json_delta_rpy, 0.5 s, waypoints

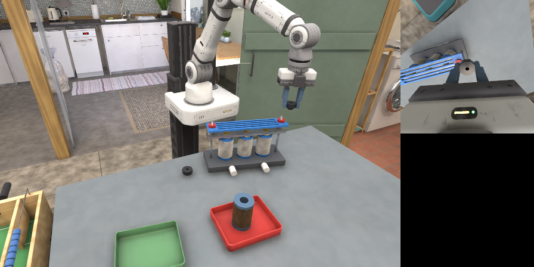R 615 76 224, 0 0 -100, 50 86 0, 34. Camera 1187 -577 583, -76 40 -51, 46 89 0

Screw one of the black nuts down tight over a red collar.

{"arm": {"position": {"x": -1.6, "y": -30.9, "z": 18.4}, "rotation": {"roll": -0.2, "pitch": 0.2, "yaw": 22.5}, "grip": 0.00}}
